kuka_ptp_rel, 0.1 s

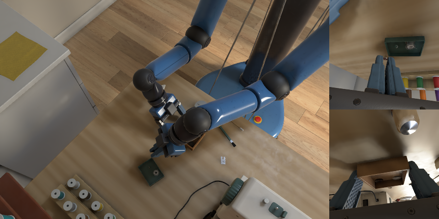R joints 0 24 87 42 -105 -77, 570 -71 24, 0 64 -77, -100 0 0, 80. L joints -21 38 73 10 -77 -15, 710 -59 74, 46 -34 -82, 60 80 0, 7. Torso joints 525. Camera 878 144 916, -33 -30 -90, -63 78 -3

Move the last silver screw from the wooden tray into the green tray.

R: GRIP(76.7)
L: PTP_REL {A1 -0.56, A2 1.28, A3 -3.03, A4 -2.63, A5 2.11, A6 4.07}
L: GRIP(5.9)
